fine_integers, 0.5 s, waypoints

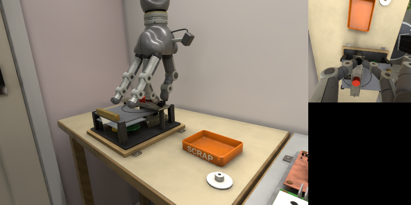R 545 -113 924, 1 2 -100, -99 17 0, 12, tips 0 -19 176, 30 122 159, 0 17 178, -30 122 159. Camera 138 -383 1028, 79 56 -25, 57 -82 -7
54460,-11272,92360,-20188,23859,164,1222,0,-1881,17553,3034,12242,15907,0,1671,17809,-3034,12212,15934

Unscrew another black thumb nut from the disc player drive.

54438,-11339,92345,-23239,20905,131,0,0,-1137,17554,3034,12508,15650,0,728,17824,-3034,12507,15650
